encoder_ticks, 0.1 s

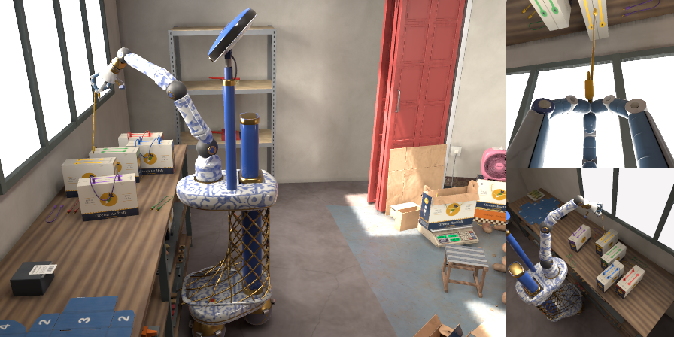R joints -30 21 -69 58 34 69 -77, 622 -128 579, 69 -15 -71, 53 77 35, 2, tips 0 -7 133, 7 6 134, -9 5 128. Torso joints 571. Base. Camera -35 2240 1039, -6 -93 -36, -100 7 -1
1708,2290,1262,2706,2435,2838,1176,2,0,-7,133,7,6,134,-9,5,128,571,0,0,2048

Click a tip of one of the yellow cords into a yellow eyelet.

1703,2292,1268,2725,2443,2795,1173,0,0,-1,128,-3,-2,126,-10,5,128,571,0,0,2048
